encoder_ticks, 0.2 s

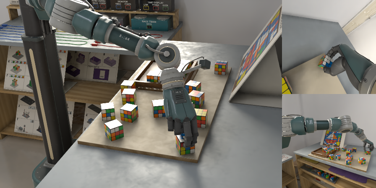R joints 90 44 -117 47 71 -54 73, 695 -491 54, -1 -1 -100, 57 -82 0, 38, tips 15 20 125, 24 73 125, 6 73 125, -10 40 59, -21 39 54. Torso joints 640. Base. Camera 942 -1360 657, -35 82 -46, 93 36 -6
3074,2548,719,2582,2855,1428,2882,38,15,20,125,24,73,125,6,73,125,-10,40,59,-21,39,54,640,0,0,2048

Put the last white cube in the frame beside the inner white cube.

3079,2549,720,2586,2855,1422,2881,23,16,32,122,23,66,124,6,66,123,-10,41,57,-21,40,53,640,0,0,2048
